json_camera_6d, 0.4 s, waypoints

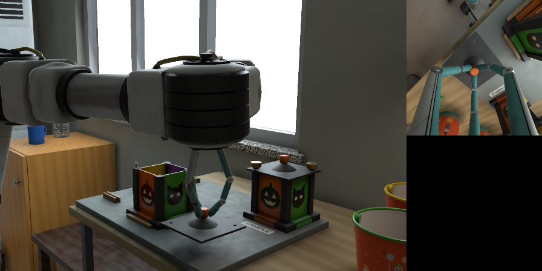R -1 162 915, -1 98 18, 49 -16 86, 15, tips 0 -13 198, 12 7 199, -13 8 199. Base. Camera 1224, 1 -98 -18
{"arm": {"position": [-0.001, 0.162, 0.915], "rotation": [-0.870, -0.097, 0.484, 0.494, -0.157, 0.855], "gripper": 0.015, "thumb": [0.000, -0.013, 0.198], "index": [0.012, 0.007, 0.199], "middle": [-0.013, 0.008, 0.199]}, "base": [0.000, 0.000, 0.000]}

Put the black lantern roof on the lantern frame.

{"arm": {"position": [-0.035, 0.046, 0.956], "rotation": [-0.863, -0.100, 0.496, 0.505, -0.153, 0.849], "gripper": 0.025, "thumb": [0.000, 0.010, 0.189], "index": [-0.021, -0.012, 0.182], "middle": [0.020, -0.012, 0.182]}, "base": [0.000, 0.001, 0.000]}
